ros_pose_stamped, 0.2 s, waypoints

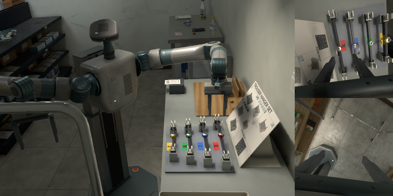R 221 -567 283, 0 0 -100, -54 -84 0, 128. L 636 167 206, 0 0 -100, -81 -58 0, 60. Base. Camera 1255 -946 974, -62 63 -47, 74 67 -8
right_pose: {position: {x: 0.2206, y: -0.5671, z: 0.2832}, orientation: {x: 0.960, y: -0.280, z: -0.001, w: 0.001}}
right_gripper: {position: 0.1280}
left_pose: {position: {x: 0.6364, y: 0.1673, z: 0.2064}, orientation: {x: 0.890, y: -0.456, z: 0.003, w: 0.000}}
left_gripper: {position: 0.0603}
base: {forward: 0.0000, left: 0.0000, turn_left: 0.000}

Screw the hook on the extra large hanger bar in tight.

right_pose: {position: {x: 0.2201, y: -0.5665, z: 0.2834}, orientation: {x: 0.960, y: -0.280, z: 0.000, w: 0.002}}
left_pose: {position: {x: 0.5841, y: 0.1663, z: 0.2239}, orientation: {x: 0.890, y: -0.456, z: -0.001, w: 0.002}}
base: {forward: 0.0000, left: -0.0001, turn_left: 0.000}
